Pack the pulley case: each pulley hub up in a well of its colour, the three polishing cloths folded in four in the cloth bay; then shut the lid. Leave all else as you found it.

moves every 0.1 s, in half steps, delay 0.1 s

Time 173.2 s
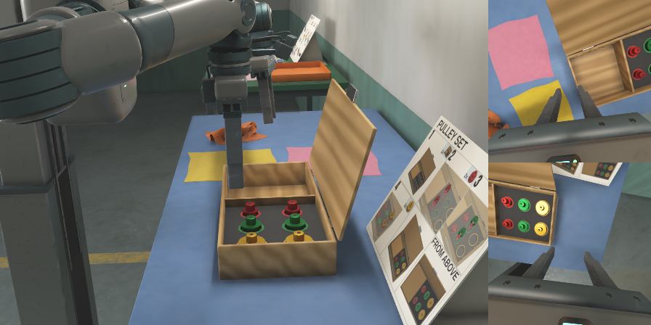C519 R495580465500600500503500400075e440521401 L514595610510599498482500402042e498533695

B498503500
B494510500
B487521500
B481532499
B475542499
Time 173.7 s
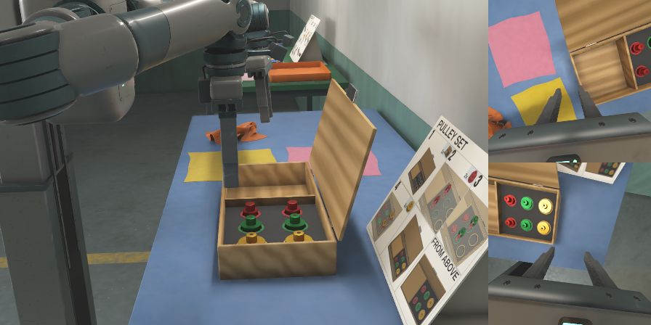C519 R492581470500600501503501400075e438521405 L511595615510600499482501402042e495533699

B471549499
B468553499
B467555499
B468554499
B470551499
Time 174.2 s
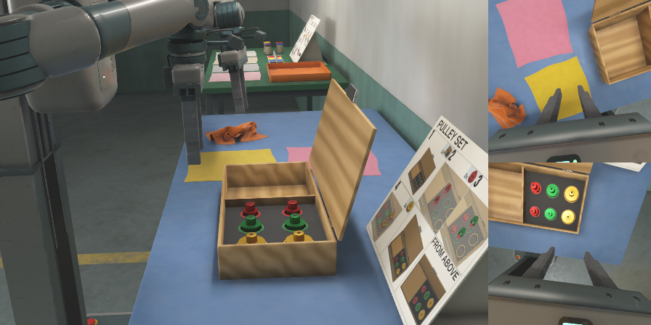C519 R474580498500600500502500400075e421521431 L494595642510599498482500402042e480533725

B473546500
B477538500
B482529500
B488518500
B495508500
